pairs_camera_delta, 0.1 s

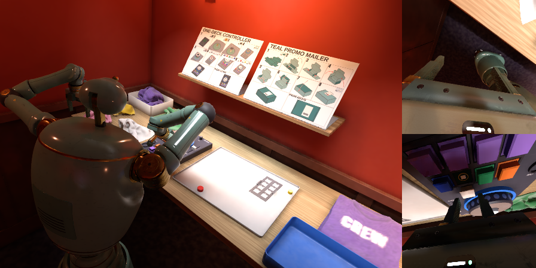R -152 65 1382, 29 53 80, -74 -40 54, 41. L -640 -116 1343, -12 86 49, 90 30 -31, 110. Base. Camera 826, 11 -86 -49

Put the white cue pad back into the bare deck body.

R: position x=-2 y=+10 z=+6 rotation rx=+0.1 ry=-0.1 rz=+0.0 | L: position x=+0 y=+0 z=+0 | base forward=+0 left=+0 turn_left=+0.0
